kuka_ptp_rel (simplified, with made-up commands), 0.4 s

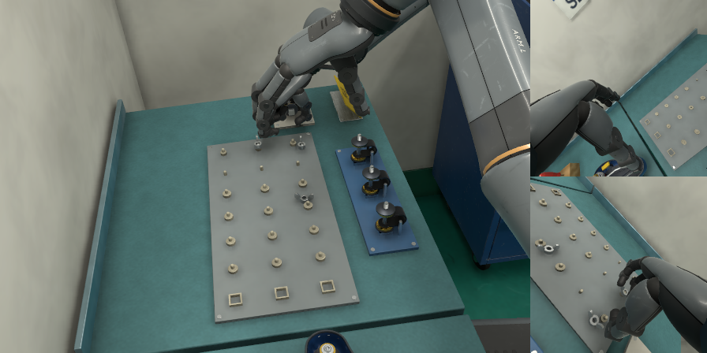R joints 10 63 -37 107 46 -38 18, 543 -290 58, 1 2 -100, 92 40 2, 26, tips 18 17 107, 27 75 109, 6 44 75, -13 40 67. L joints 53 54 -40 137 49 -104 75, 497 92 369, 0 0 -100, -100 0 0, 96, tips 17 13 122, 29 -106 123, 6 -107 125, -18 -107 121. Torso joints 744. Camera 516 642 753, 7 -75 -66, -100 -1 -8

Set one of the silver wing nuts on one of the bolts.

R: PTP_REL {A1 2.82, A2 -11.92, A3 3.55, A4 -10.34, A5 -16.45, A6 -9.42, A7 19.67}
